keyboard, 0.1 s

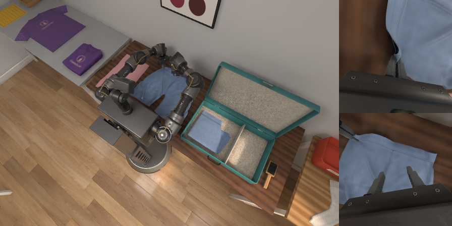R 43 1112 842, 1 97 24, 100 1 -8, 60. L -90 1229 1011, 7 96 -26, -59 -17 -79, 4. Base. Camera 1261, -3 92 40, 100 3 0

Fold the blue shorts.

R> a12 r2 s10 i1 q3 L> z2
